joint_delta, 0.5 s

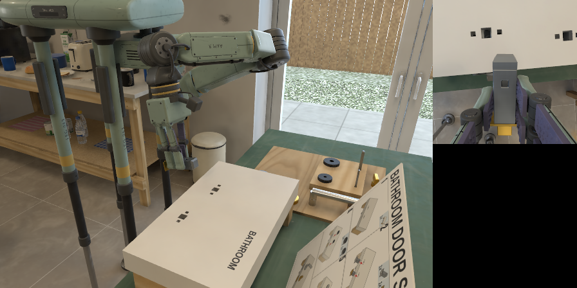R joints -4 113 69 124 72 95 -111, 417 -347 182, 20 -11 -97, -24 -97 6, 21. Torso joints 591. Base. Camera 710 -949 529, -29 86 -42, 95 32 -1

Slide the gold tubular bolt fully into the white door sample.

R683470623322468476466488 B500500500
